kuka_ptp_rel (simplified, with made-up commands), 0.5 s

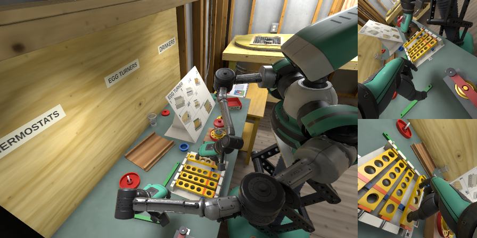R joints 96 -2 -109 99 -119 99 -67, 392 67 63, -6 -24 -97, 96 -26 0, 52, tips 15 1 125, 15 92 125, 6 44 64, -10 41 57, -22 41 52. L joints 86 42 -83 41 119 -100 -109, 546 340 114, 0 1 -100, 34 94 1, 46, tips 15 -5 124, 15 -88 125, 6 -44 74, -10 -40 66, -22 -39 59. Torso joints 284. Base. Camera 397 648 754, 16 -79 -60, -99 -15 -7

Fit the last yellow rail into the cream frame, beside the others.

R: PTP_REL {A1 -2.28, A2 0.29, A3 0.10, A4 -0.69, A5 -2.15, A6 -0.15, A7 -0.35}
R: GRIP(37.4)
L: PTP_REL {A1 0.16, A2 0.12, A3 0.04, A4 0.18, A5 0.01, A6 -0.08, A7 0.12}
L: GRIP(45.6)
SET_torso({t1 -1.2})
